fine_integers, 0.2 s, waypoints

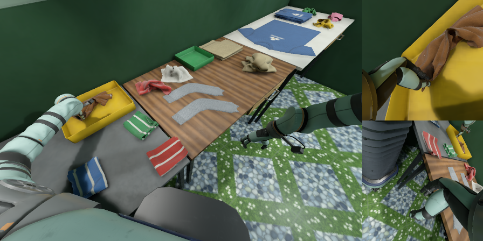R 423 -209 854, 0 -24 -97, 2 97 -24, 53, tips 13 7 104, 18 72 106, 3 72 105. L 409 680 807, 1 5 -100, -26 -96 -5, 0, tips 13 -31 105, 18 -41 105, 3 -39 105. Base. Head 14 49. Camera 121 21 1381, 56 16 -81, 25 -97 -2
42259,-20872,85362,-259,-31162,3791,5284,1254,658,10427,1772,7194,10551,321,7212,10513,40882,67966,80731,-30670,4127,-64,0,1314,-3117,10515,1790,-4084,10510,263,-3857,10459,0,0,0,2497,8484

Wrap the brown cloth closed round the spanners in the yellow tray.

42268,-20885,85341,-261,-31173,3774,5301,1259,648,10426,1766,7245,10544,325,7232,10516,41000,68206,81574,-30587,4431,-97,0,1807,-6767,8452,1461,-1764,9231,469,-2909,9847,-3,0,-4,2478,8480
